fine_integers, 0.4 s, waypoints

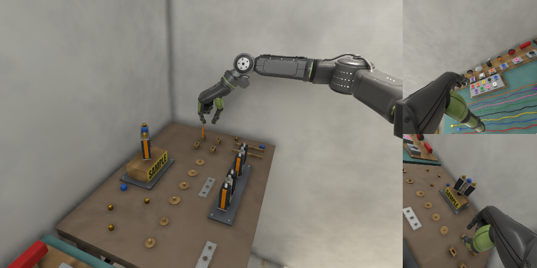R 466 -585 163, 1 1 -100, 99 17 1, 8, tips 15 30 124, 16 63 125, 6 43 74, -10 40 66, -21 39 60. L 512 319 382, 0 0 -100, -100 0 0, 96, tips 15 12 123, 21 -106 124, 4 -106 125, -13 -107 122, -28 -104 102. Base. Camera 401 137 547, 11 -85 -52, -99 -14 3
46550,-58520,16308,20225,23999,202,814,1519,3007,12405,1564,6313,12531,643,4329,7385,-969,4043,6608,-2112,3925,5973,51153,31913,38227,22207,-22200,-9,9600,1505,1197,12309,2111,-10565,12424,399,-10619,12530,-1255,-10691,12154,-2815,-10436,10222,0,0,0

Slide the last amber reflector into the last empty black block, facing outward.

49859,-70197,10808,24777,19313,42,819,1519,3017,12405,1574,6295,12539,638,4336,7402,-970,4042,6619,-2087,3929,5980,51165,31916,38223,22208,-22200,-10,9600,1502,1196,12309,2112,-10565,12424,399,-10618,12530,-1256,-10691,12154,-2816,-10435,10223,2,9,2
